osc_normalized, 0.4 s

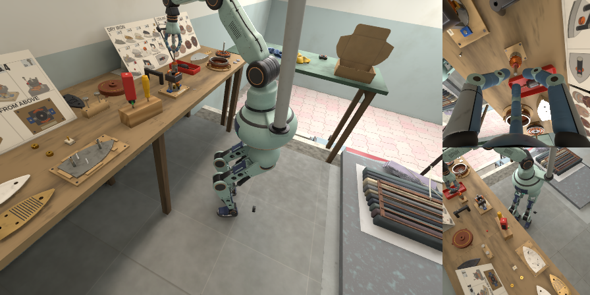R 445 -391 997, 0 1 -100, 21 -98 -1, 26, tips 0 -21 147, 18 11 146, -18 10 147. Base. Camera 193 950 1412, -7 -75 -66, -99 0 10

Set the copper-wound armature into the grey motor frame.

[-0.008, -0.001, -0.185, 0.001, 0.002, 0.013, 0.63, 0.000, 0.000, 0.000, 0.000, 0.000, 0.000, 0.000, 0.000, 0.000, 0.000, 0.000, 0.000]
